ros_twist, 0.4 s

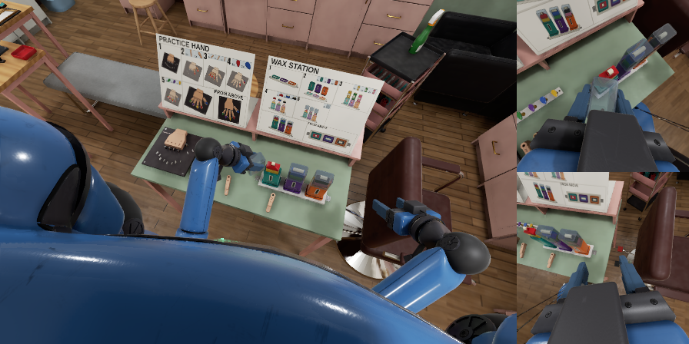R 397 -271 299, 62 25 -74, 37 -93 0, 59. L 457 148 219, 45 -45 -77, -71 -71 0, 45. Base. Camera 90 20 902, 43 14 -89, 31 -95 0

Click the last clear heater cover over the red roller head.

right_twist: {linear: {x: 0.000, y: 0.000, z: 0.000}, angular: {x: 0.00, y: 0.00, z: 0.00}}
right_gripper: {position: 0.059}
left_twist: {linear: {x: 0.052, y: -0.085, z: 0.118}, angular: {x: 0.00, y: 0.00, z: -1.06}}
left_gripper: {position: 0.035}
cmd_vel: {linear: {x: 0.000, y: 0.000}, angular: {z: 0.000}}
